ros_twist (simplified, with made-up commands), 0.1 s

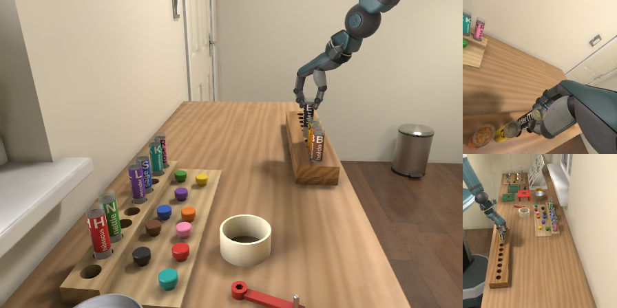R 525 -130 159, 0 1 -100, 95 -30 0, 19, tips 15 29 124, 24 64 125, 6 62 125. Base. Camera 257 750 394, 46 -80 -39, -87 -50 -1

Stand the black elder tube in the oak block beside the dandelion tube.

twist: {linear: {x: -0.008, y: -0.008, z: 0.002}, angular: {x: 0.00, y: 0.00, z: 0.00}}
gripper: {position: 0.004}
thumb: {thumb_x: 0.000, thumb_y: 0.000, thumb_z: 0.000}
index: {index_x: 0.000, index_y: 0.000, index_z: 0.000}
middle: {middle_x: 0.000, middle_y: 0.000, middle_z: 0.000}
cmd_vel: {linear: {x: 0.000, y: 0.000}, angular: {z: 0.00}}
